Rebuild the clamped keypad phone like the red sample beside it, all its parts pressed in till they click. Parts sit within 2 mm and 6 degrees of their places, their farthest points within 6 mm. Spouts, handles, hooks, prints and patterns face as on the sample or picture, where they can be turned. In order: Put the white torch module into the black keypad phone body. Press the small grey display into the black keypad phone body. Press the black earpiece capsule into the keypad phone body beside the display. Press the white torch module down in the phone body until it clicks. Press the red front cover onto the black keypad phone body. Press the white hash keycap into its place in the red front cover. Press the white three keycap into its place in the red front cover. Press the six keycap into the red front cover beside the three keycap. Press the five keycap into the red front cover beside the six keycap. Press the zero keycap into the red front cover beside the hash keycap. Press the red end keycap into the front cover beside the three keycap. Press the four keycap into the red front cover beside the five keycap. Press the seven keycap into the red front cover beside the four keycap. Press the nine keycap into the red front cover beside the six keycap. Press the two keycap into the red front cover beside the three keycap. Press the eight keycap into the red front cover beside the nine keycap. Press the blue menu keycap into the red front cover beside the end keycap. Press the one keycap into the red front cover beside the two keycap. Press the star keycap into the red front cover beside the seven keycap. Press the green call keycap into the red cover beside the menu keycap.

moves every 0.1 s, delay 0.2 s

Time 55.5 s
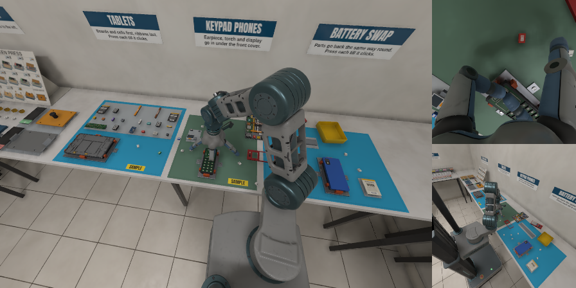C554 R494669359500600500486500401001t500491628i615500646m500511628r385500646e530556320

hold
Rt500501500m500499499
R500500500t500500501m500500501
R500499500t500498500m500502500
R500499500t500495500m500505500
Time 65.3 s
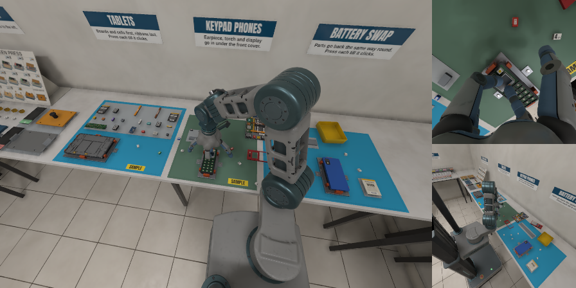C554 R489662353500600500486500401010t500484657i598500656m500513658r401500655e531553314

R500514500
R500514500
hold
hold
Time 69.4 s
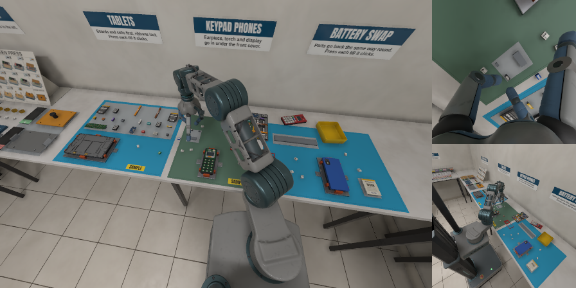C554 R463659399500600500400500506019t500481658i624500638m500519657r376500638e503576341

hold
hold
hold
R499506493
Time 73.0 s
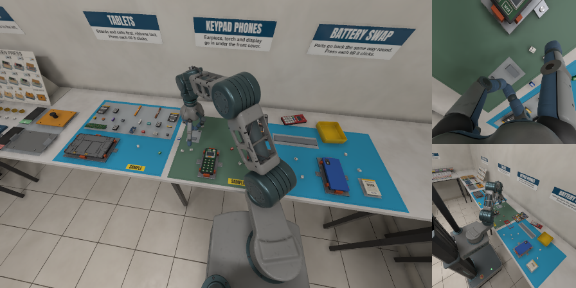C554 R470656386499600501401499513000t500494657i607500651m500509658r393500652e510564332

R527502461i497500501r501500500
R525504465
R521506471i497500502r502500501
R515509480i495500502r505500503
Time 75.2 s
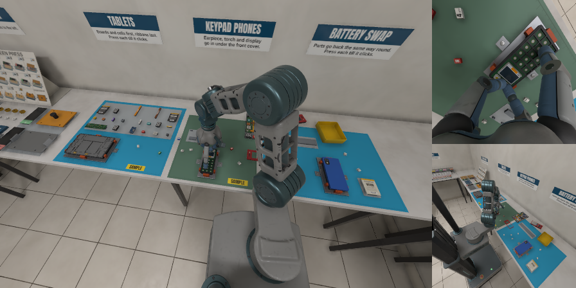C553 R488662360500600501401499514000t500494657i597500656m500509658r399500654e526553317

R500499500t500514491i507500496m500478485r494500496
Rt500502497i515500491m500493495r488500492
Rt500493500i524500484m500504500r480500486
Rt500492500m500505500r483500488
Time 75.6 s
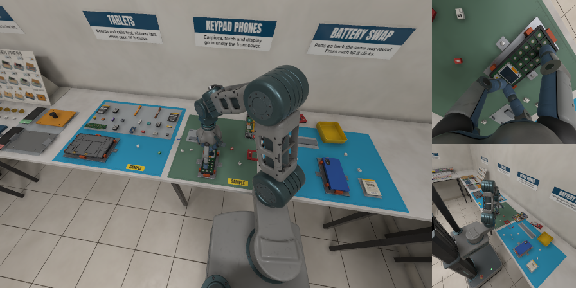C554 R489662360500600500401500514000t500494657i601500654m500509658r396500653e526553316

R501499500i513500490r488500490
Rt500497501
hold
Rr499500499
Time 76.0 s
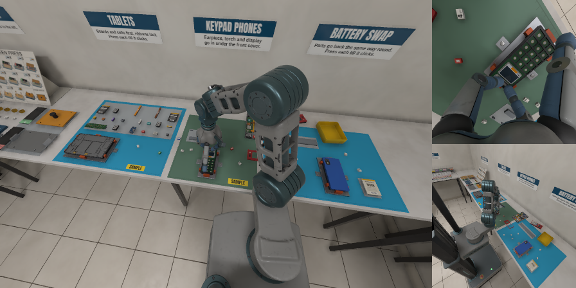C554 R489662360500600500401500514008t500486657i622500640m500513657r377500639e526553316

R500499500i501500499
R500498500
R500495500
R502493500t500505500m500495500
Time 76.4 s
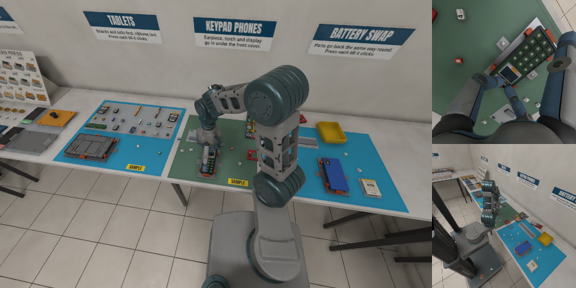C554 R489662360500600500401500514009t500486658i624500638m500514657r376500638e526553316

R510497499
R517502497t500506500m500495500
R514504498t500505500m500495500
R505504499t500505497i499500500m500493496r501500501
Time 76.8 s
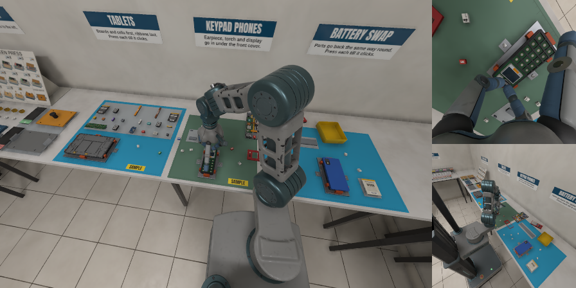C554 R491660359500600500401500514001t500490658i624500638m500510658r376500638e528552315

R500504500t500512493i497500503m500482490r504500504
R500505500t500507496i493500506m500489494r507500506
R501505500t500504499m500495498r507500506
R500506500t500503499i493500505m500496498r506500505
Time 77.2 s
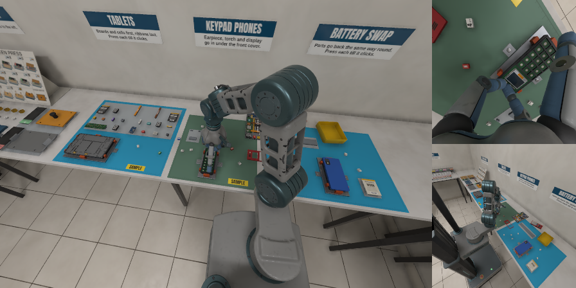C554 R494662359500600500401500514000t500493657i622500640m500507657r378500640e530552315

R500511500t500509495i494500504m500486492r505500504
R500514500t500516490i493500505m500475483r504500503
R500514500t500519487i493500505m500470479r504500503
Rt500516490i493500505m500475483r504500503
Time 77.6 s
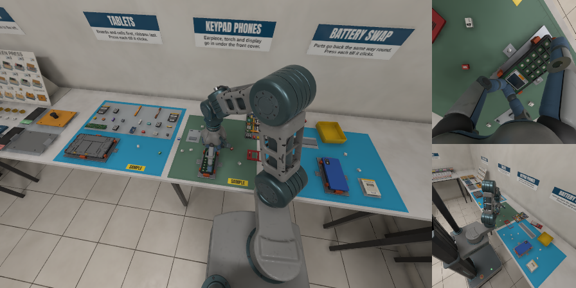C553 R493663360500600501401500514000t500494657i614500646m500507657r385500646e529552316

Rt500513493i493500504m500481488r504500502
Rt500509496i496500502m500486493r501500500
R500512500t500505498i501500499m500492496r498500498
R500507500i506500496r499500499
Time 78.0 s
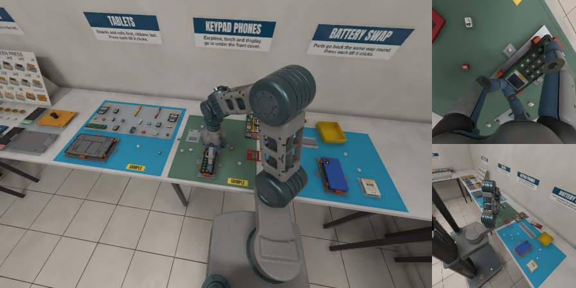C553 R493663360500600501401500514000t500494656i606500652m500507657r390500649e529552317

R500501500t500505498i507500496m500492496r498500499
R500499500t500502499i508500495m500495498r496500497
Rt500497500i510500493m500501499r491500493
Rt500494500i512500491m500505500r489500491
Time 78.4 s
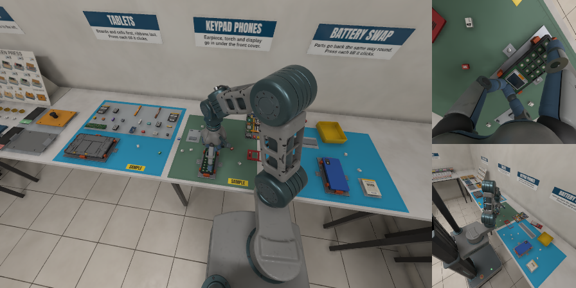C554 R494662359500600500401500514000t500493657i611500648m500508657r388500648e529552315

hold
hold
hold
R500499500i501500499m500502501
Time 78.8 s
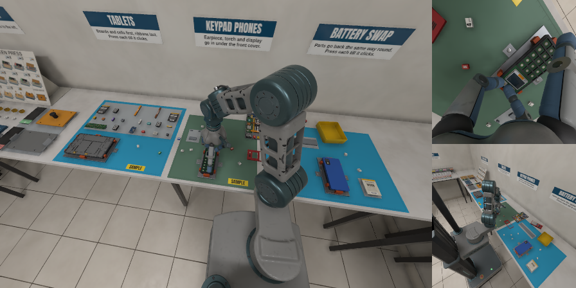C554 R494662359500600500401500514005t500488657i623500639m500512657r377500639e529552315

R500498500m500502501
R500495500
R501492500500499500500t500494500m500507500
R505488500500494500500t500482500m500518500
R511487499500489500500t500474501m500525500
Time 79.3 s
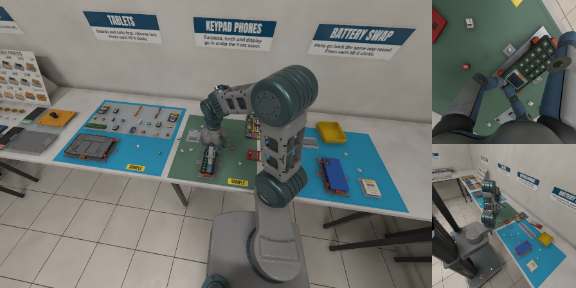C554 R494661359500600500401500514007t500487657i624500639m500513658r376500638e530552315

R518489499500485500500t500480500
R523493499500483500500
R525497499500482500500
R524499499500481500500t500499500
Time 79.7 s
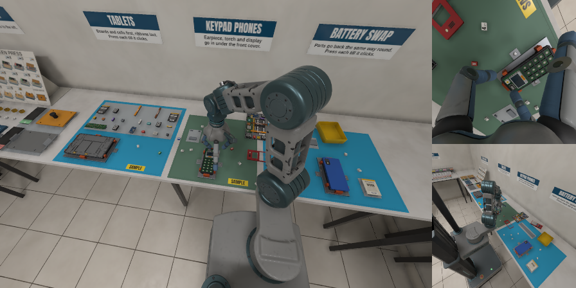C554 R498656359500600500400500500052t500464658i624500639m500535658r376500638e535550312

R524500499500481500500
R524500499500482500500
R525500498500482499500
R525500498500481499500
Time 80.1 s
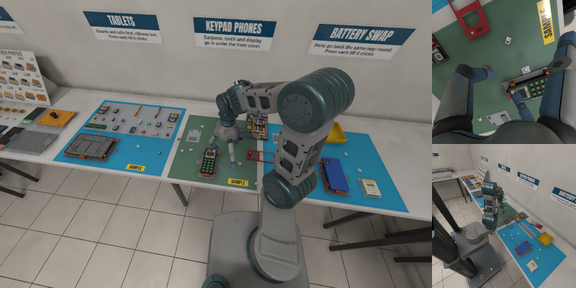C554 R509655359500600500404500472059t500461657i624500639m500539658r376500638e542549309

R524500499500481500500
R525500499499482500500
R525500499500482500500
R524500499500482500500
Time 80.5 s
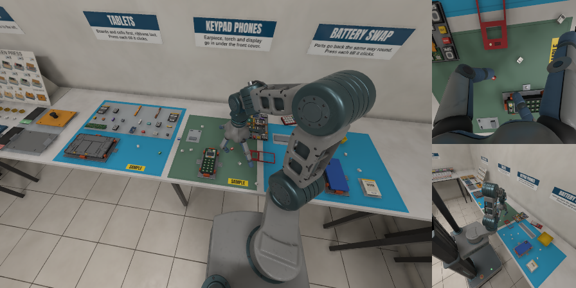C554 R519655358500600500416500446059t500461657i624500639m500539658r376500638e549549306

R524500499500482499500
R525500499500481499500
R525500499500481500500
R525501498500482500500
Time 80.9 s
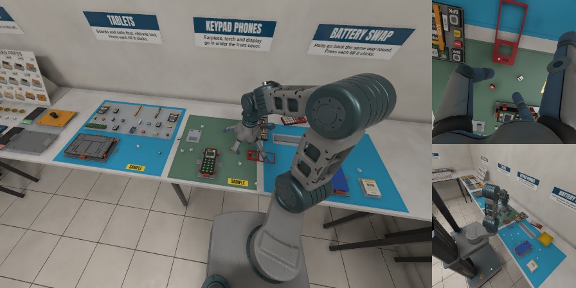C554 R530655358500600500433500425059t500461657i624500639m500539658r376500638e554549304

R524503498500482500500
R523505499500481500500
R522512499500481500500
R519518499500483499500
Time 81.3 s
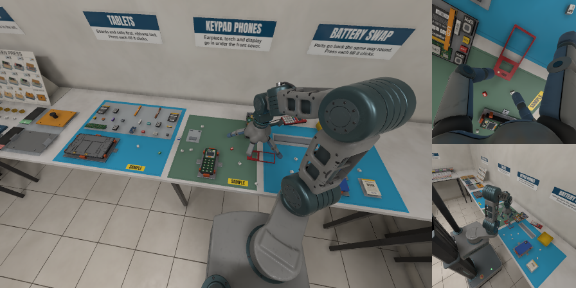C554 R540656357500600500457500410059t500461657i624500639m500539658r376500638e560549302

R513519500500487499500
R507517500501492500500
R503511500501496500500
hold
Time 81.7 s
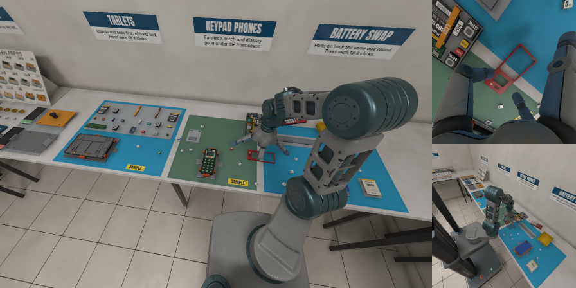C554 R548662357500600499481500402060t500461657i624500639m500539658r376500638e562550305

R500500500500500500500
hold
hold
R500506499
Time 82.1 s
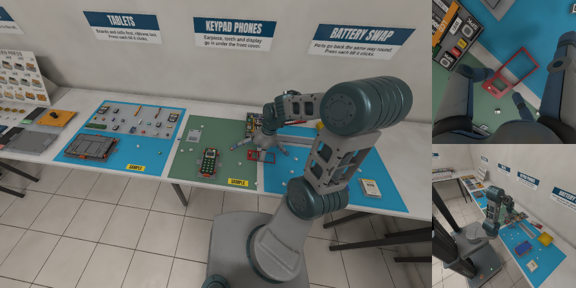C554 R549665357500600500484500401060t500461657i624500639m500539658r376500638e562550306

R500511498500501500500
R500511499
R500507500
R500503500
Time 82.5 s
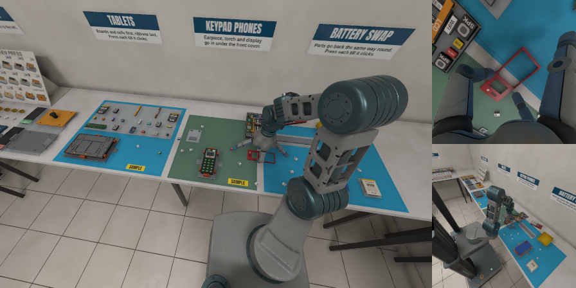C554 R549668356500600500483500401060t500461657i624500639m500539658r376500638e562551307

hold
hold
Rt500505500m500494500
hold
Rt500505500
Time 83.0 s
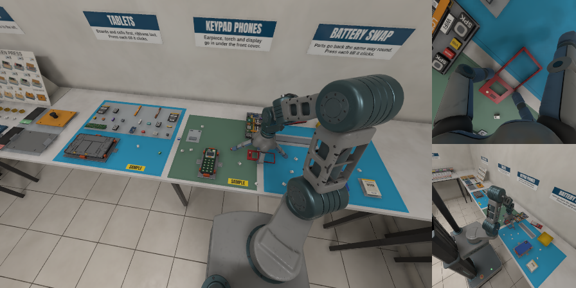C554 R549669357500600500483500401060t500461657i624500639m500539658r376500638e562551309

Rt500505500m500494500
Rt500505500m500494500
Rt500505500m500499500
Rt500505500
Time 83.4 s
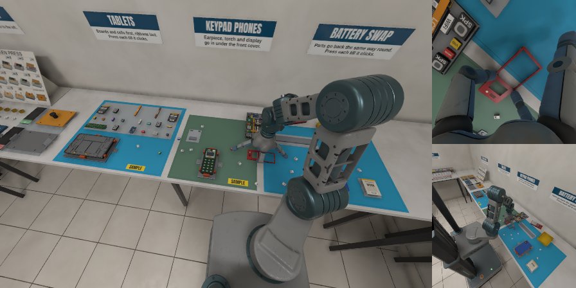C554 R549669356500600500483500401048t500466657i624500639m500534658r376500638e562551309

Rt500505500
Rt500505500
Rt500506497i499500501m500487495r502500502
Rt500513494i496500503m500475490r507500506
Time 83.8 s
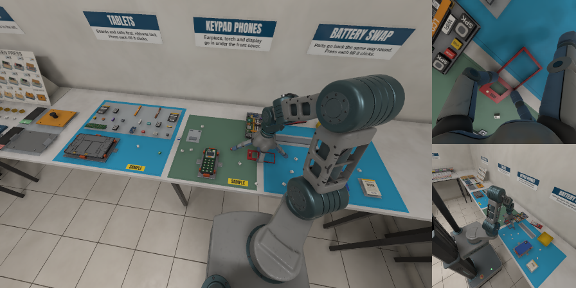C554 R549669357500600500483500401043t500472658i624500639m500533658r376500638e562551309

Rt500518490i493500506m500468484
Ri493500506r507500505
Ri493500505r507500505
Ri493500505r507500505
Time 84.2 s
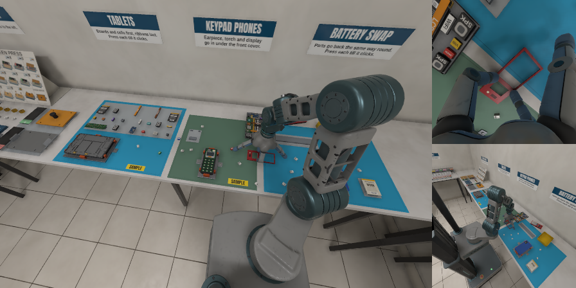C554 R549669357500600500483500401039t500473657i619500642m500531657r382500643e562551309

Ri493500505r507500505
Ri493500505r507500505
Ri493500505r507500504
R500497500i493500504r507500504
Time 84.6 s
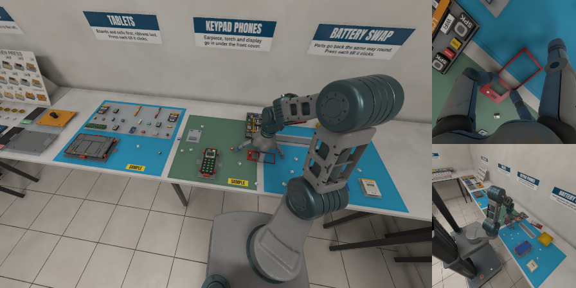C554 R549669357500600500483500401039t500473657i611500649m500531657r390500649e562551309

R499491500500501500500i496500502r506500504
R495478500500505500500r506500503
R489468499500510500500t500518491i497500501
R481470498500515500500i496500502r501500500
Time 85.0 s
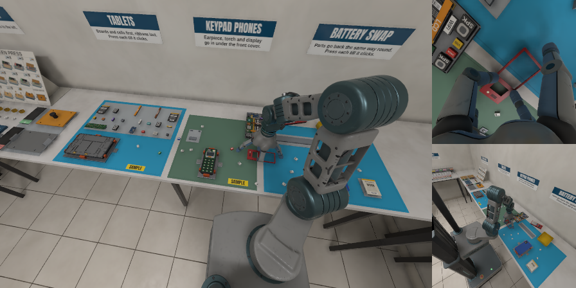C554 R549666356500600500482500402039t500473657i604500653m500531657r398500654e562551307

R475480497500518500500i495500502r502500501
R473491497499519500500
R473498497499518500500
R473500497500518500500
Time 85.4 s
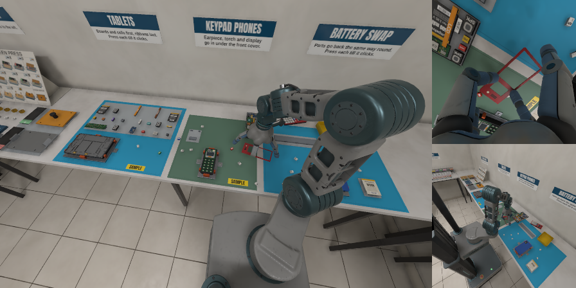C554 R540655355500600501460500408039t500473657i599500655m500531657r401500655e561548300

R473500497500518500500
R474500497500518501500
R474500497500519501500
R473500497500519500500
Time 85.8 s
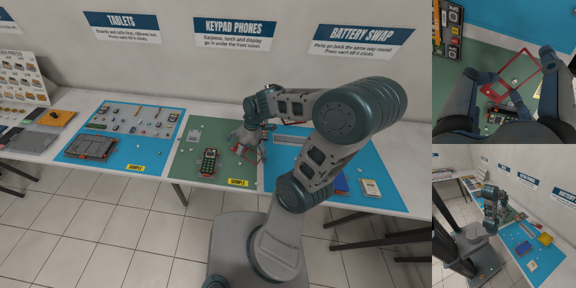C554 R529655354500600500437500423039t500473657i598500655m500531657r402500656e556548301

R473500497500518500500
R473500497500518500500
R474500497500518501500
R474500497500518501500
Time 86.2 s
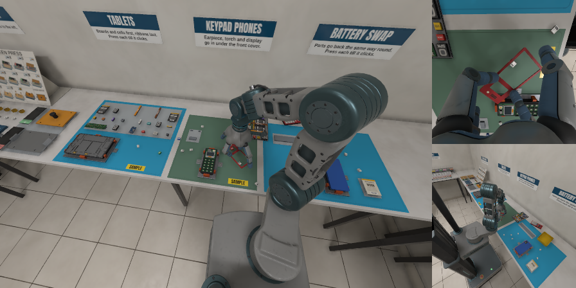C554 R517655352500600500418500443039t500473657i598500655m500531657r402500656e550548303

R474500497499519500500
R474500497499519500500
R473500497500518500500
R473500497500518500500
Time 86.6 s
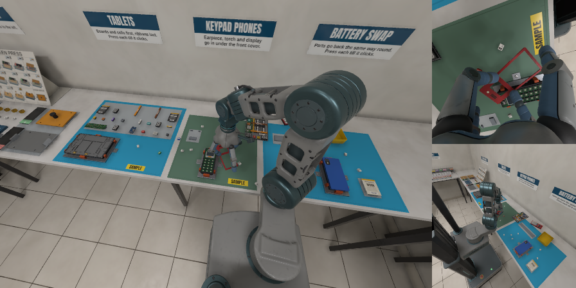C554 R506655351500600500405500469039t500473657i598500655m500531657r402500656e543548305

R474502497500518500500
R476504497500518501500
R480505497500518501500
R487507498500514500500
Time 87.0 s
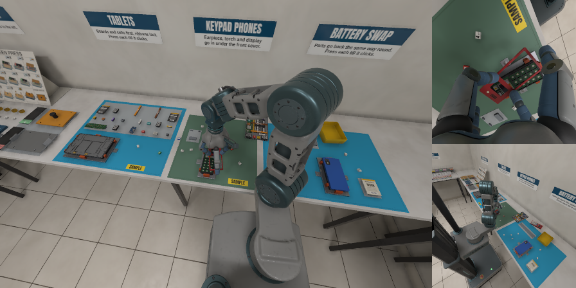C554 R495656350500600500400500495039t500473657i598500655m500531657r402500656e536549307

R492508499500508500500
R497505500500504500500
hold
hold
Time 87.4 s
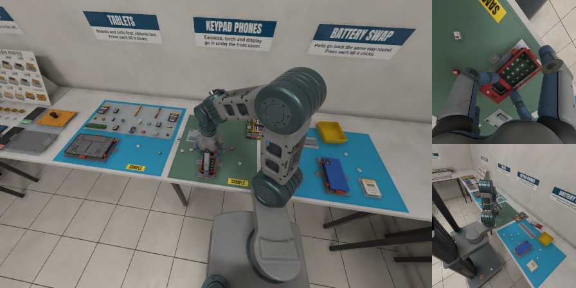C554 R489659349500600499401500513039t500473657i598500655m500531657r402500656e530550309

hold
R500503500
R499506500500499500500
R499506500
R500505500
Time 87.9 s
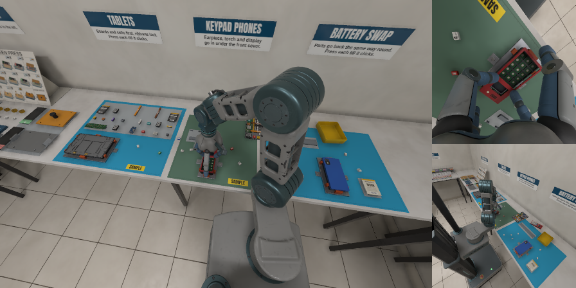C554 R489660349500600500401500514039t500473657i598500655m500531657r402500656e530550309

R501505500
R500506500
R500510500
R500513500500500500500
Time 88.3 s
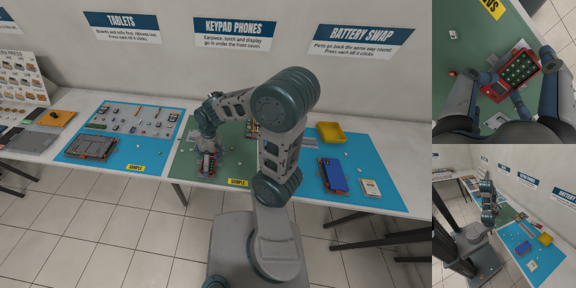C553 R489662349500600500401500513039t500473656i598500655m500531657r402500656e528550310

R501513500
R501513500
hold
hold
R501506500
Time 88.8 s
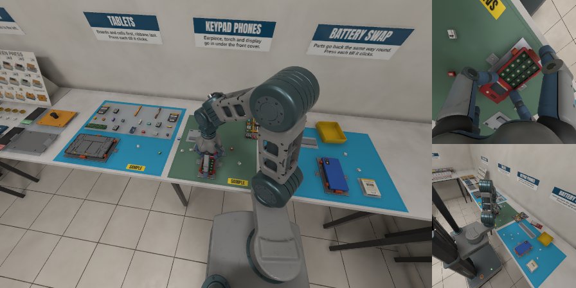C553 R489662350499600500401499513039t500472656i598500655m500530657r402500656e528550311

R501501500t500519492m500471486
R501499500t500513495i506500497m500478491r493500496
Rt500501499i515500492m500494497r482500489
Rt500493501i520500487m500505500r482500489
Rt500491502i515500490m500507501r486500490
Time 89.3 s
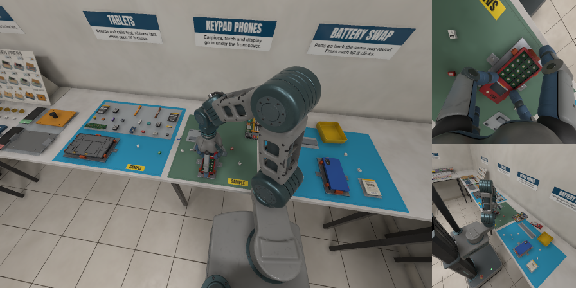C554 R489662349499600500401500513039t500472656i599500655m500530657r401500655e529550310

R500499500t500492502i513500490m500508501r487500490
Rm500504501
Ri506500495
hold
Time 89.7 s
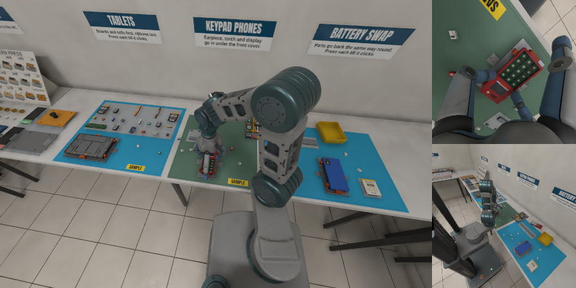C554 R489662349500600500401500513052t500464658i618500643m500536657r382500643e529550310

R500499500i501500499
R500498500
R500495500
R500492500t500507500m500494500
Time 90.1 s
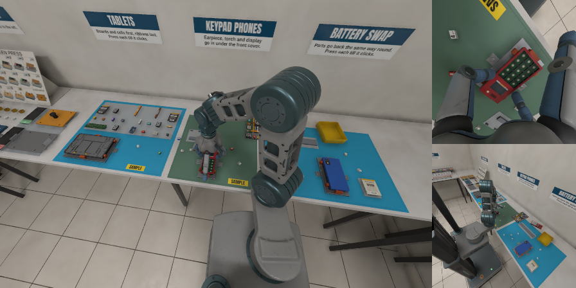C554 R489661349500600500401500513055t500463658i624500638m500537658r376500638e529550310

R496489502500501500500t500513500m500488500
R491488505t500513500m500488500
R485491508500502500500t500514500m500487500
R480494509t500506500m500489500
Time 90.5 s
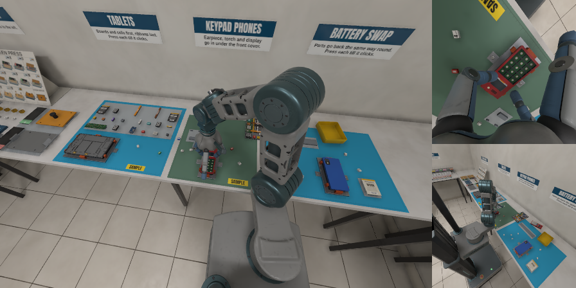C554 R488658350500600500401500514039t500472658i624500638m500530658r376500638e530550309

R479497510500502500500t500506499m500494499
R479499511500502500500m500498499
R479500511500502500500t500507498i498500502m500494497r501500501
R478500511500502500500t500501500i500500499m500499500r501500500
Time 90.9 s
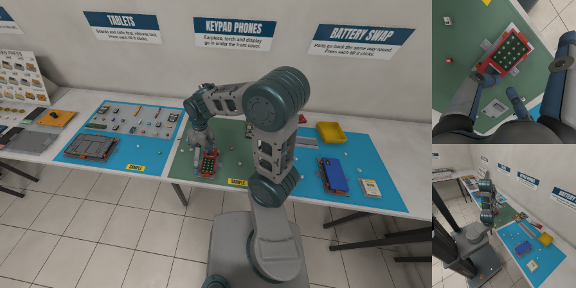C554 R480655354500600500401500517017t500482658i624500638m500519657r376500638e525551311

R479500511501502500500t500504498i498500502m500493497r501500501
R479500511501502500500t500498501i501500499m500501502r499500499
R479500511t500498501r499500499
R479501511500502500500m500502502
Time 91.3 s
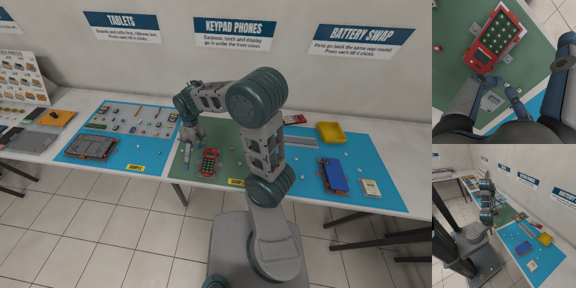C554 R471655358500600500402500520009t500486656i623500639m500514656r377500639e517553315

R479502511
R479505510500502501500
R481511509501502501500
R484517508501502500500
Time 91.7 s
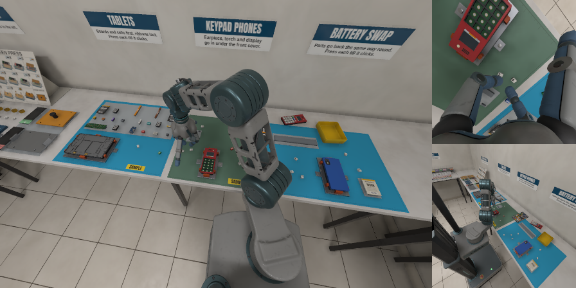C554 R461656363501600499402501522013t500484658i624500638m500516658r376500638e509557319

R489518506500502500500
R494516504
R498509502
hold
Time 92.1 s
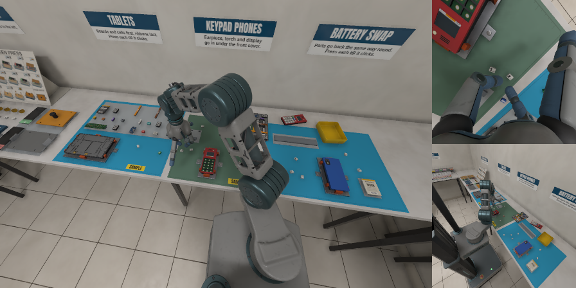C554 R455663366500600499403501525013t500484658i624500638m500516658r376500638e502561323

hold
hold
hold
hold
